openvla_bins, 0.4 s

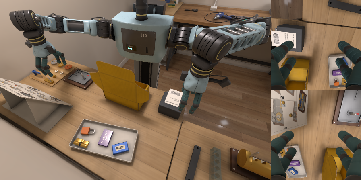R -406 -114 645, 3 67 74, 34 -70 62, 80, tips 19 -48 131, 19 48 131, -19 48 131, -19 -48 131. L 198 35 486, 3 67 74, -34 71 -62, 80, tips 19 48 131, 19 -48 131, -19 -48 131, -19 48 131. Base. Camera 647, -3 -67 -74

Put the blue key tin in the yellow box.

128 128 128 128 128 128 181 128 128 128 128 128 128 128 128 128 128 128 128 129 128 128 128 128 128 183 128 128 128 128 128 128 128 128 128 128 128 128 140 120 127
